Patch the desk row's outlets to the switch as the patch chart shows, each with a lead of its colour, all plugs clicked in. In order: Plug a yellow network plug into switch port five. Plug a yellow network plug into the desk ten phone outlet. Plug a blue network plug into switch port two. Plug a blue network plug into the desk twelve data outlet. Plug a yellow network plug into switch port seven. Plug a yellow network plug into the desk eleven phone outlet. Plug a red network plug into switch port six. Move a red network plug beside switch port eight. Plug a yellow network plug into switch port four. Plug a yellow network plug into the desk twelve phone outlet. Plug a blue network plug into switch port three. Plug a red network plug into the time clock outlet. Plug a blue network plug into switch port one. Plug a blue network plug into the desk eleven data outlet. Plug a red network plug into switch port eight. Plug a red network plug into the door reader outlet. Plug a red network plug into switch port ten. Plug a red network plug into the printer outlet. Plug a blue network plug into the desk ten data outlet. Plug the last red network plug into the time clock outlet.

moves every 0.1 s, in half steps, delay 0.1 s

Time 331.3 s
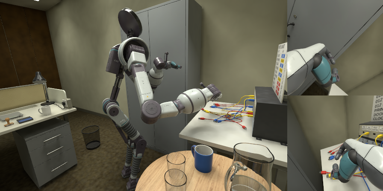C515 R629599529483571568590484540007t524539633i527577635m508554593e510579447 L587526589594534499498500400007t524461633i527422635m509446593e504592632

R505584503503486500500
R502568501500494500500
R503546500
R500526500
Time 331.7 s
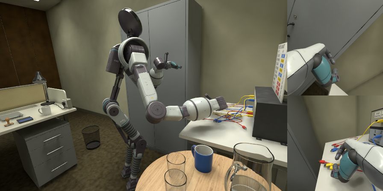C515 R629615529475570567585482550007t524539633i527577635m508554593e513583453 L587526589594534498498500400007t524461633i527422635m509446593e504592632

hold
hold
hold
hold
